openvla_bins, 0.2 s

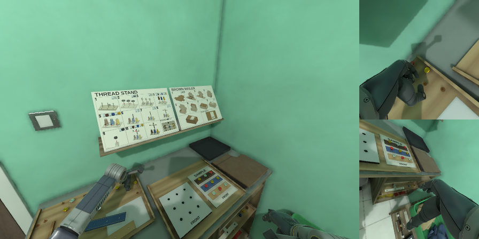R 328 412 417, 4 92 38, 21 -38 90, 96, tips 15 -12 123, 21 106 124, 4 106 125, -13 107 122, -28 104 102. L -296 389 699, 0 94 33, 28 32 -91, 10, tips 18 -29 107, 18 -65 108, 6 -43 75, -10 -40 66, -21 -39 60. Base. Camera 636, 0 -94 -34

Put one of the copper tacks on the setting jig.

128 128 128 128 128 128 255 128 128 128 128 128 128 128 128 128 128 128 128 128 128 128 128 128 129 129 127 128 27 128 128 128 128 128 128 128 128 128 128 128 128 128 128 128 128 128 128
